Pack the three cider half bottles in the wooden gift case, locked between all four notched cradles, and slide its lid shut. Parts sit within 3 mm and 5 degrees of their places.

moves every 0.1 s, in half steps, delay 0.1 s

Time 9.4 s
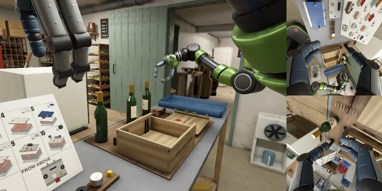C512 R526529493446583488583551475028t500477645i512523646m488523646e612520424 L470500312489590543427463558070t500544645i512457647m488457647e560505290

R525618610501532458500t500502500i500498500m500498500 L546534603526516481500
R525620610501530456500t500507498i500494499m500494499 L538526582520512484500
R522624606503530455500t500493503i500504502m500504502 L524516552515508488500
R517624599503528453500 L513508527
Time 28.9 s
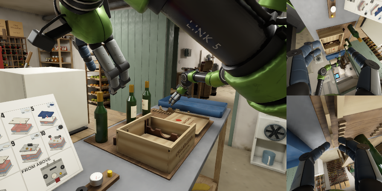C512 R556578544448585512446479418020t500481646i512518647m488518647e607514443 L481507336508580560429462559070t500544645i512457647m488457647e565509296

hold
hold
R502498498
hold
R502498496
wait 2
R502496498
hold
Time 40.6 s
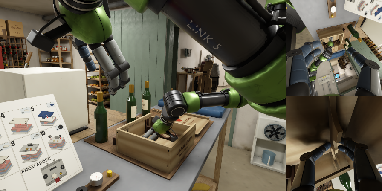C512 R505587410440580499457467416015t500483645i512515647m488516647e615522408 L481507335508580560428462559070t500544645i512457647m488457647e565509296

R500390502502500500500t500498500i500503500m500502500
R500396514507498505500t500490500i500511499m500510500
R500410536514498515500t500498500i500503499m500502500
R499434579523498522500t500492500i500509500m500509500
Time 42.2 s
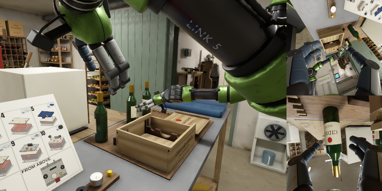C512 R500568485413543523474499403077t500452645i512547647m488547647e616522411 L481507336508580560428462559070t500544645i512457647m488457647e565509296

hold
hold
hold
hold
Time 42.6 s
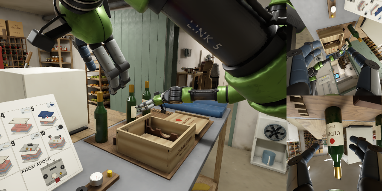C512 R500568486413543523475500403077t500452645i512547647m488547647e615521412 L481507335508580560429462559070t500544645i512457647m488457647e566509296

hold
R484508502
R466516506
R455520509500500502500
R453520511
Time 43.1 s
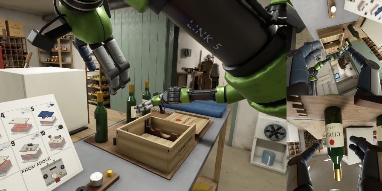C512 R497570487413543523475500403077t500452645i512547647m488547647e613521413 L481507335508580560429462559070t500544645i512457647m488457647e565509296

R459518511
R467514508t500504500i500496500m500496500
R478510504t500505500i500495500
R486506502t500505500i500495500m500495500
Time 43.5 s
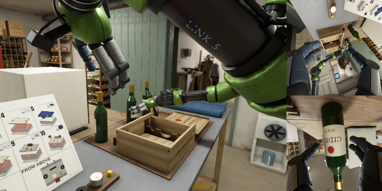C512 R489573489412542523475500403076t500453645i512546647m488546647e605520418 L481507335508580560428462559070t500544645i512457647m488457647e565509296

Rt500505500i500495500m500495500
Rt500505500i500495500m500495500
Rt500505500i500495500m500495500
Rt500505500i500495500m500495500
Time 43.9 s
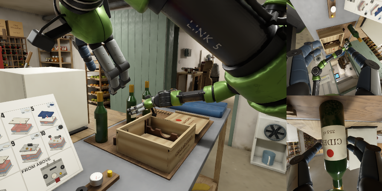C512 R487574489412542523475500403064t500459645i512540647m488540647e602519419 L481507335508580560429462559070t500544645i512457647m488457647e566509296

R502498500t500505500i500495500m500495500
Rt500501500i500495500m500495500
Rt500504499i500497499m500497499
Rt500515497i500489498m500489498
Rt500526493i500482496m500482496
Rt500528491i500479495m500479495
Rt500528492i500478495m500478495
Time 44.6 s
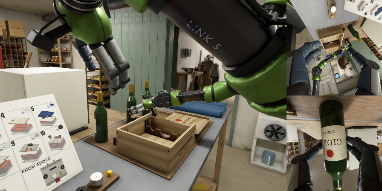C512 R487574489412542523475500403053t500465645i512535646m488535646e602519419 L481507335508580560428462559070t500544645i512457647m488457647e566509296

Ri500477495m500477495
hold
hold
R504496498
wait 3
R504470496
R504444496496504500500
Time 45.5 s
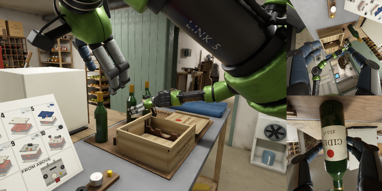C512 R488574489412542523475500403052t500465645i512535646m488535647e602519419 L481507336508580560428462559070t500544645i512457647m488457647e566509296

R503418492485512506500
R508410479469522510500
R513416458453528513500
R513428440441530515500
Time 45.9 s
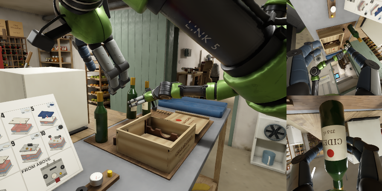C512 R488562487413543526466488407052t500465645i512535646m488535647e606520417 L481507336508580560428463559070t500544645i512457647m488457647e566509296

R514442426435530515500
R515452418433530516500
R516458412433528514500
R518464409433528514500
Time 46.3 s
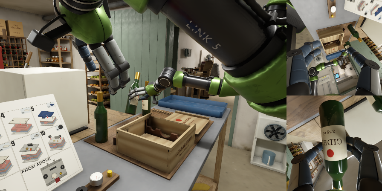C512 R491553475414545525453451427052t500465645i512535646m488535647e610521413 L481507336508580560428462559070t500544645i512457647m488457647e566509296

R519470405433528512500
R521476403433528510500
R527486398430526506500
R530498396432526502500
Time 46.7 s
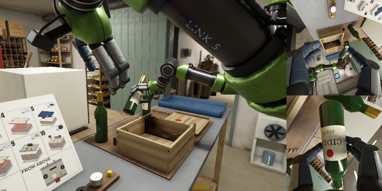C512 R494548458415549520447424461052t500464645i512534646m488534647e613521411 L481507336508580560429462559070t500544645i512457647m488457647e566509296

R534510393431526496500
R536520393432526490500
R535530401432526486500
R532534412436526485500
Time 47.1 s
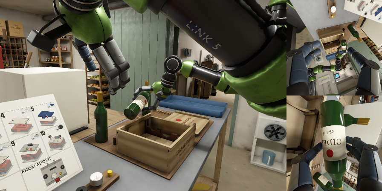C512 R499551439419558511442419504052t500464645i512534646m488534647e616522410 L481507335508580560428462559070t500544645i512457647m488457647e566509296

R525534435442524484500
R517530458452520485500
R512520481469516489500
R507512491483510494500
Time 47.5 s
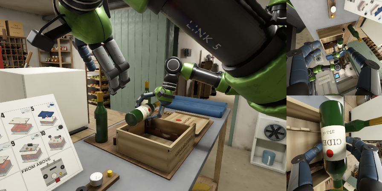C512 R503558427426567501438431537052t500464645i512534646m488534647e616522410 L481507335508580560428462559070t500544645i512457647m488457647e566509296

hold
hold
R504496500498500500500
hold
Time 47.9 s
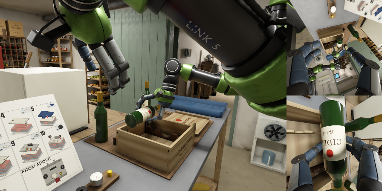C512 R503559426427568500438434543052t500464645i512534646m488534647e616522410 L481507335508580560428462559070t500544645i512457647m488457647e566509296

hold
R502516500
R502538500
R502556500
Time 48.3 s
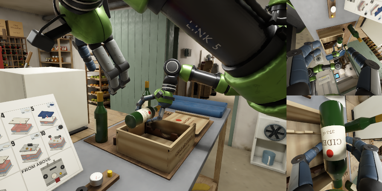C512 R503561426427569499438435543052t500464645i512534646m488534647e616522410 L481507335508580560428462559070t500544645i512457647m488457647e566509296

R502558500
R502558500
R502556500
R500552502
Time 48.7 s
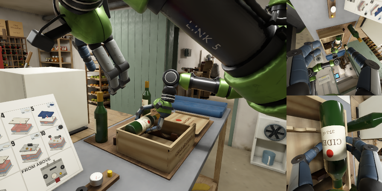C512 R503572427427568499438434543052t500464645i512534646m488534647e616522410 L481507335508580560428462559070t500544645i512457647m488457647e566509296

R498546502
R496538504
R498532504
R498524504
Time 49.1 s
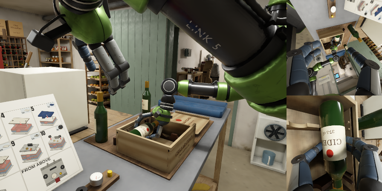C512 R502581427427568499438434543052t500464645i512534646m488534647e615521410 L481507335508580560428462559070t500544645i512457647m488457647e566509296

R500518502
R502508500
hold
hold
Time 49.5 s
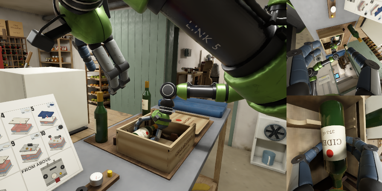C512 R501585428427568499438434543052t500464645i512534646m488534647e613521411 L481507335508580560428462559070t500544645i512457647m488457647e566509296

R502498500t500522495i500484497m500484497
Rt500507499i500494499m500494499
Rt500499500i500501500m500501500
Rt500498500i500502500m500502500
Rt500498500i500503500m500503500
Rt500497500i500504500m500504500
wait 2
R506496497
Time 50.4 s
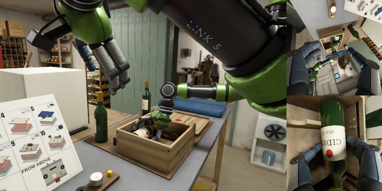C512 R501585428427568499438434543062t500459645i512539646m488539647e613521411 L481507335508580560428462559070t500544645i512457647m488457647e566509296

R515482490i500501500m500501500
R528462481
R535446476
R537432476
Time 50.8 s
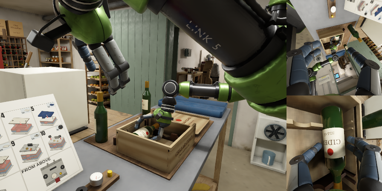C512 R504581426427568499438434543063t500459645i512540646m488540647e616522410 L481507335508580560428462559070t500544645i512457647m488457647e566509296

R532420480496502502500
R521414486490504503500t500497500i500504500m500504500
R500432498475516509500
R475454509457528515500t500497500i500504500m500504500
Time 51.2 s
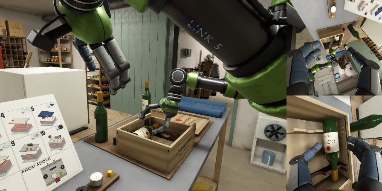C512 R509567422426567498440435546066t500457645i512541646m488541647e622522408 L481507335508580560429462559070t500544645i512457647m488457647e566509296

R448472520442540519500t500495500i500505500m500505500
R427478526432544522500
R411482534430546522500
R402488537430548522500
